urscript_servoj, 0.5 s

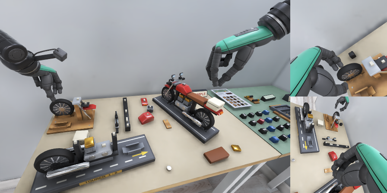R joints 121 80 -70 105 118 -88 -22, 467 -301 288, 0 0 -100, 58 82 0, 0, tips 16 43 124, 24 53 126, 6 50 125, -10 42 60, -21 40 55. L joints 116 42 -92 82 72 -67 45, 696 191 144, -1 -1 -100, -100 -2 1, 36, tips 15 -21 124, 24 -72 125, 7 -72 125, -10 -40 66, -21 -39 60. Torso joints 131. Base. Camera 219 -24 423, 80 -24 -54, -24 -97 7
servoj([2.1160, 1.3879, -1.2304, 1.8249, 2.0560, -1.5372, -0.3754]) # right
rq_move(255) # right
set_thumb([0.016, 0.043, 0.124]) # right
set_index([0.024, 0.053, 0.126]) # right
set_middle([0.006, 0.050, 0.125]) # right
set_ring([-0.010, 0.042, 0.060]) # right
set_little([-0.021, 0.040, 0.055]) # right
servoj([2.0189, 0.7333, -1.6127, 1.4303, 1.2576, -1.1750, 0.7895]) # left
rq_move(160) # left
set_thumb([0.015, -0.021, 0.124]) # left
set_index([0.024, -0.072, 0.125]) # left
set_middle([0.007, -0.072, 0.125]) # left
set_ring([-0.010, -0.040, 0.066]) # left
set_little([-0.021, -0.039, 0.060]) # left
set_torso([0.131])
set_base([0.000, 0.000, 0.0000])

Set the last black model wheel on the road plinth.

servoj([2.1380, 1.3895, -1.2574, 1.8242, 2.0600, -1.5328, -0.3784]) # right
set_thumb([0.016, 0.046, 0.123]) # right
set_index([0.024, 0.052, 0.125]) # right
set_middle([0.006, 0.049, 0.125]) # right
set_little([-0.021, 0.040, 0.054]) # right
servoj([1.9807, 0.6626, -1.6280, 1.2780, 1.2605, -1.1010, 0.7246]) # left
rq_move(161) # left
set_thumb([0.015, -0.022, 0.124]) # left
set_base([0.000, 0.000, 0.0002])
